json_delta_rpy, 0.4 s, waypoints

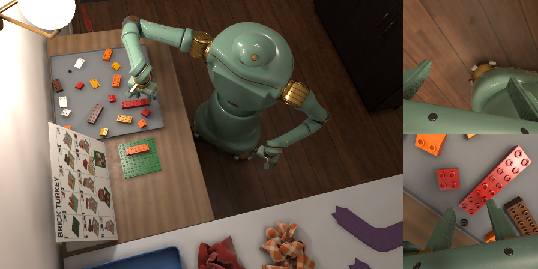R 478 -343 868, 1 0 -100, 15 -99 0, 45. L 286 292 495, 1 0 -100, -1 -100 0, 110. Base. Camera 1068 141 2122, -41 -12 -90, -49 87 11

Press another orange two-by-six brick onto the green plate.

{"right": {"position": {"x": -115.8, "y": -58.0, "z": -9.0}, "rotation": {"roll": 0.2, "pitch": 0.5, "yaw": 28.9}}, "left": {"position": {"x": 0.0, "y": 0.0, "z": -0.1}, "rotation": {"roll": 0.1, "pitch": 0.0, "yaw": 0.0}}, "base": {"forward": 0.1, "left": 0.1, "turn_left": 0.0}}
